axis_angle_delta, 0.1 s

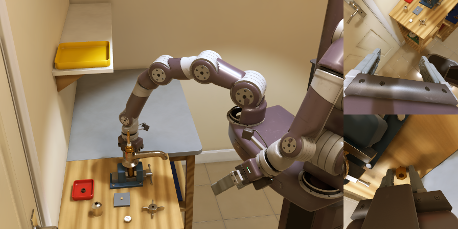R 372 -525 796, 0 0 -100, 55 -83 0, 40. L 321 117 1150, 46 -49 -74, -89 -29 -36, 94. Base. Camera 809 804 1871, -36 -77 -52, -91 42 0

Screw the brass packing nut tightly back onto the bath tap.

right position: 0.0 0.0 0.0; gripper: 0.0
left position: 0.0 0.0 0.0; rotation: -0.75 -0.66 0.03 0.1
base: 0.0 0.0 0.0
